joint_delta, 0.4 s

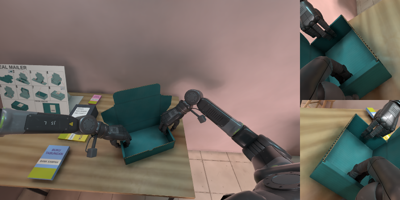R joints 25 47 -24 98 86 -84 -65, 396 -252 46, 2 1 -100, 2 100 1, 24, tips 15 27 124, 24 66 126, 6 66 125, -10 41 67, -21 39 59. L joints 101 18 -135 97 -40 15 122, 399 -8 41, 3 -1 -100, 3 100 -1, 11, tips 15 -36 125, 23 -62 125, 7 -61 124, -10 -44 55, -22 -42 50. Torso joints 335. Base. Camera 74 -30 613, 69 -25 -68, -34 -94 0

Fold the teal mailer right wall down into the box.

R502495490488494493498498t500501500i500499499m500498499r500499502l500500500 L483503503490501510495514t500509500i501494501m500495501r500504508l501502504
